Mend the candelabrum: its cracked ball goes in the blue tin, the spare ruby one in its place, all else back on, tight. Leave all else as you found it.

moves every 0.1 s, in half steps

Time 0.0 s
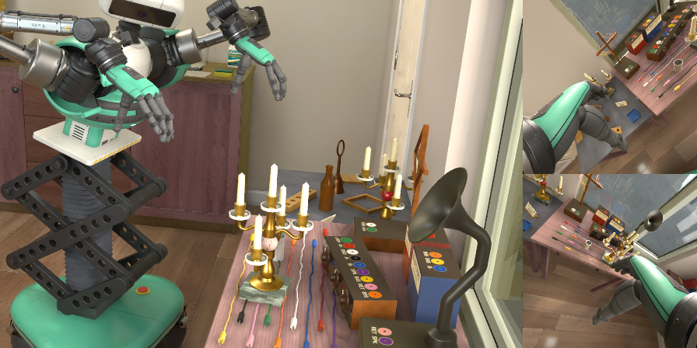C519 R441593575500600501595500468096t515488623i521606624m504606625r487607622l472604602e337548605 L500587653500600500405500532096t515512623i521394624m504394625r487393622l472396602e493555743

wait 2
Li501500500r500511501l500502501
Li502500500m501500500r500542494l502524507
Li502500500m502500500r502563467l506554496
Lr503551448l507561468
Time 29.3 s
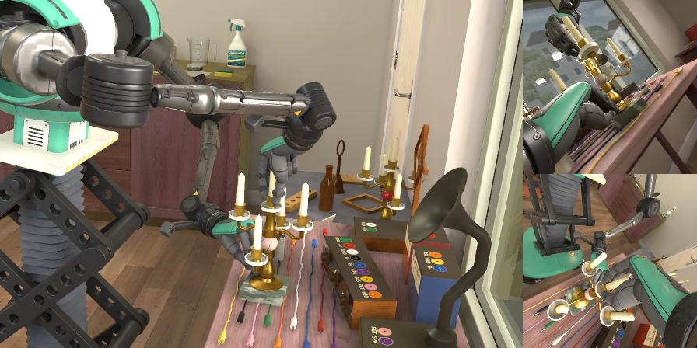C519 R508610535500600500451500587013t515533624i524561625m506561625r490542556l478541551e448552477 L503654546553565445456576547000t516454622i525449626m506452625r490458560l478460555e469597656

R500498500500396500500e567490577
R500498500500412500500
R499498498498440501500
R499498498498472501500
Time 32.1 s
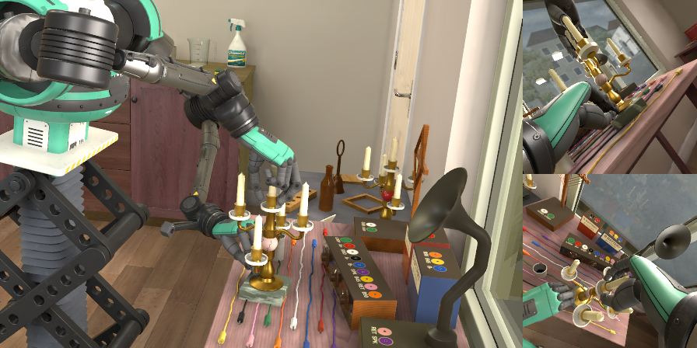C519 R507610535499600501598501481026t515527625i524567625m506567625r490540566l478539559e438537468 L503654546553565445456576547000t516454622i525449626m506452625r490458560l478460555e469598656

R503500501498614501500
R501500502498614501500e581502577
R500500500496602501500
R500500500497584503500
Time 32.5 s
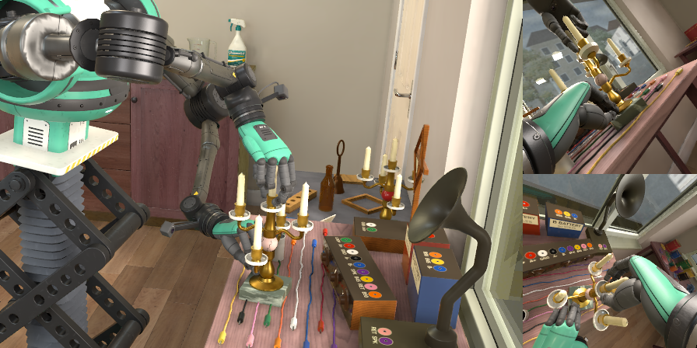C519 R508610535500600500559500419026t515527625i524567625m506567625r490540566l478539559e453538482 L503654546553565445456576547000t516454622i525449626m506452625r490458560l478460555e469597656

R498500501499554503500
hold
hold
R499500498
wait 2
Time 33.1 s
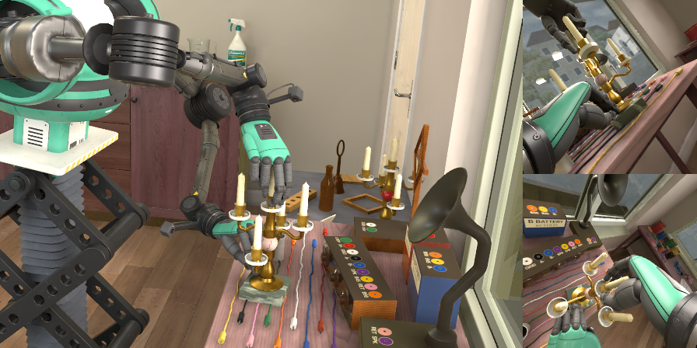C519 R507610535500600500545500411026t515527625i524567625m506567625r490540566l478539559e456540486 L503654546553565445456576547000t516454622i525449626m506452625r490458560l478460555e469597656

R502502499t500505500i500497500m500496500
R502502499500498500500t500506500i500496500m500495500
R502500499500496500500t500506500i500496500m500495500
R500500500500490500500i500496500m500495500
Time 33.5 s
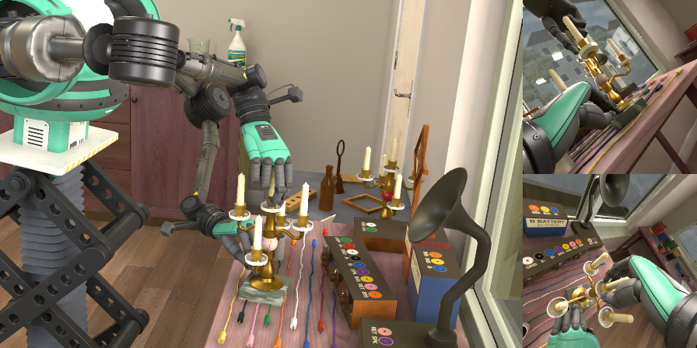C519 R508610535500600500547500412017t515531625i524563625m506562626r490540566l478539559e456540486 L503654546553565445456576547000t516454622i525449626m506452625r490458560l478460555e469597656

R500500500500470500500t500500499i500496500m500495500e486488483
R500500500500444500500i500496500m500500499
R500500500500416500500i500495500
R499500498501398502500t500508498i499499499m500496498e434490433
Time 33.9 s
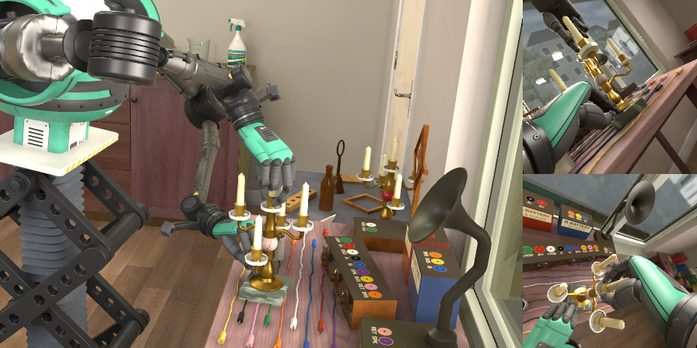C519 R508610535499600499581500441016t516530624i525560626m506562625r490540566l478539559e451538480 L503654546553565445456576547000t516454622i525449626m506452625r490458560l478460555e469598656

R497498499502390499500t500513497i499497498m500493498r500500497l501500498
R497498499502388499500t501518496i498495498m500492498e418500434
R499498498502392499500t500516496i499493498r500500497l501501497
R499500498502398499500m500492497r500500497e445492467
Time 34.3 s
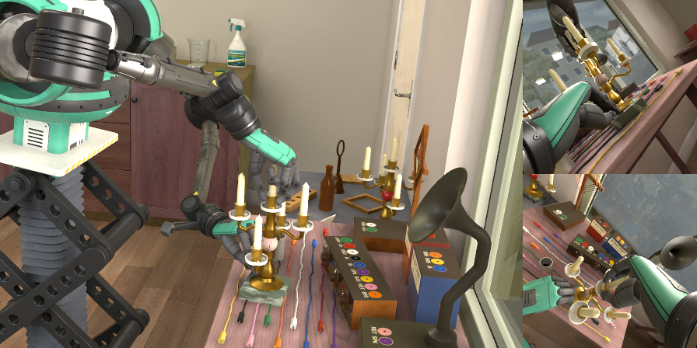C519 R507610535499600499599502514013t517533625i524561625m506561626r490540563l479540557e436537467 L503654546553565445456576547000t516454622i525449626m506452625r490458560l478460555e469598656

R500500500502408499500l501501498
R500500500502418499500m500491496r500500497l500500498
R502500499503424501500
R502500499503426501500r500501497l500500498
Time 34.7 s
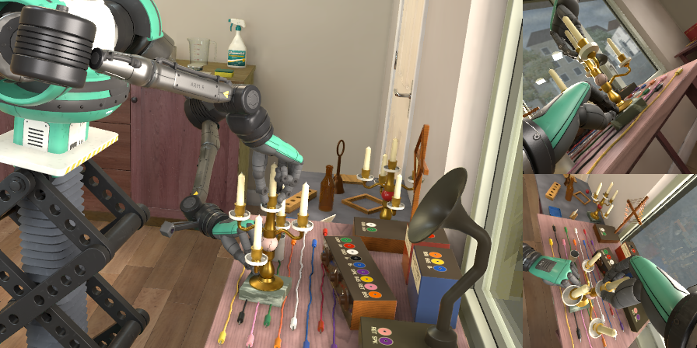C519 R507610535499600499575502566013t517533625i524560625m506561625r490540560l479540554e431536464 L503654546553565445456576547000t516454622i525449626m506452625r490458560l478460555e469598656

R502500499502426499500e508548498
R501500497502424499500t499514495i498494498r500501498l500501498
R501500497500414500500
R502500499500400500500r500501498l500501498
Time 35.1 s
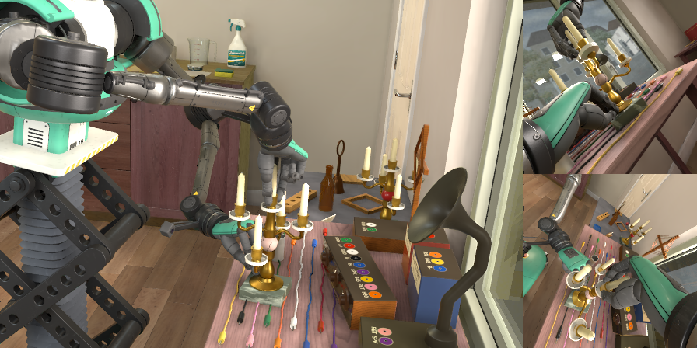C519 R508610535499600499535501593013t517533624i524561625m506560625r490541558l478541552e435545466 L503654546553565445456576547000t516454622i525449626m506452625r490458560l478460555e469598656

R502500499502390499500
R502500499502386499500e577520561
R500498500500384500500t498513496r499502499
R500498500498384501500
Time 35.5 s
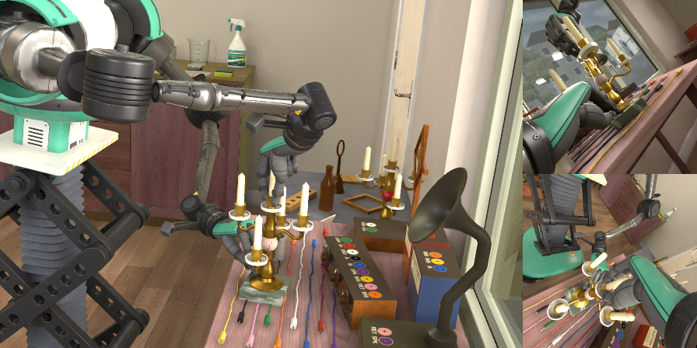C519 R508610535500600500450500586013t517533624i524561625m506560625r490543556l478541551e449550477 L503654546553565445456576547000t516454622i525449626m506452625r490458560l478460555e469597656

R500500500498396501500e565500578
R502498499498414501500
R500498500498444501500
R500500500498474501500
